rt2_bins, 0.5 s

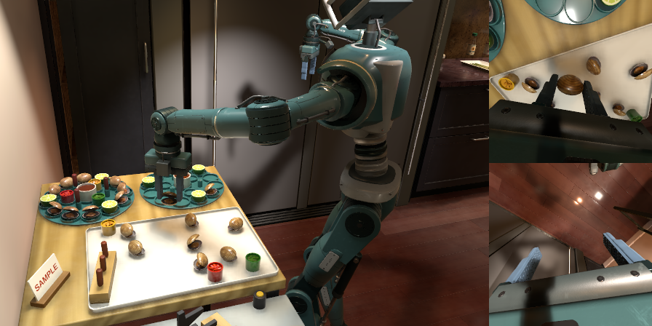R 324 -451 257, 0 0 -100, 0 100 0, 110. L 410 473 103, -1 1 -100, -97 -23 1, 44. Base. Camera -159 1307 671, 36 -83 -42, -91 -41 4

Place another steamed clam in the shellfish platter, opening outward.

0 128 128 128 128 128 128 0 186 62 114 128 128 94 165 128 128 128
